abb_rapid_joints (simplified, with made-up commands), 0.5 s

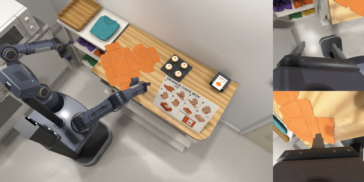R joints 22 40 -2 88 27 50 -2, 536 -264 69, 22 58 -79, -58 -57 -58, 0. L joints 12 10 16 114 -24 51 -3, 410 226 176, 15 -8 -99, -34 -94 2, 90. Torso joints 571. Base. Camera -43 -704 1671, 31 21 -93, 55 -83 0
T_ROB_R: MoveAbsJ [21.6,39.7,-1.6,88.1,27.3,49.8,-1.9], v10, fine, tool0;
T_ROB_R: g_MoveTo 0.0;
T_ROB_L: MoveAbsJ [12.2,9.9,16.4,114.3,-24.4,50.9,-2.6], v10, fine, tool0;
T_ROB_L: g_MoveTo 90.0;
Set_torso [570.6];
Set_base [0.0,0.0,0.0];

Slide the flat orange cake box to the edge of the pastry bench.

T_ROB_R: MoveAbsJ [21.6,39.6,-1.6,88.2,27.2,49.8,-1.9], v10, fine, tool0;
T_ROB_L: MoveAbsJ [-1.4,30.4,16.5,104.2,-35.4,43.5,12.3], v300, fine, tool0;
Set_base [0.1,0.2,0.0];
